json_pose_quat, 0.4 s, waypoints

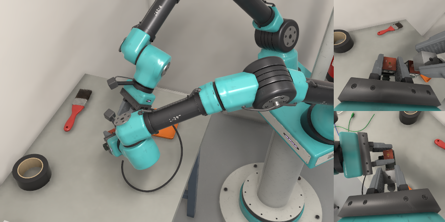R 715 -42 214, 58 12 -80, 19 -98 -1, 27. L 771 -28 169, 16 -87 -47, -98 -18 -1, 30. Camera 953 757 1086, -29 -63 -72, -90 44 -2
{"right": {"position": [0.715, -0.042, 0.214], "rotation": [0.032, -0.946, -0.089, -0.311], "gripper": 0.027}, "left": {"position": [0.771, -0.028, 0.169], "rotation": [0.329, 0.655, -0.551, 0.399], "gripper": 0.030}}

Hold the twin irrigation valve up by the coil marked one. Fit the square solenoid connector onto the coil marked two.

{"right": {"position": [0.715, -0.042, 0.212], "rotation": [0.032, -0.948, -0.084, -0.307], "gripper": 0.000}, "left": {"position": [0.770, -0.028, 0.170], "rotation": [0.330, 0.655, -0.550, 0.399], "gripper": 0.000}}
